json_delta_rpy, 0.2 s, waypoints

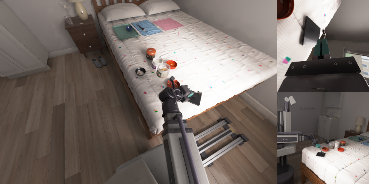R 382 385 79, 92 -6 -38, 38 -6 92, 2. Base. Camera -17 234 546, 22 50 -84, 92 -40 0

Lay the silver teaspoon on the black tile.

{"arm": {"position": {"x": 0.0, "y": 0.0, "z": -27.3}, "rotation": {"roll": -0.1, "pitch": -1.1, "yaw": 0.0}, "grip": 0.00}, "base": {"forward": -0.2, "left": 0.0, "turn_left": 0.0}}
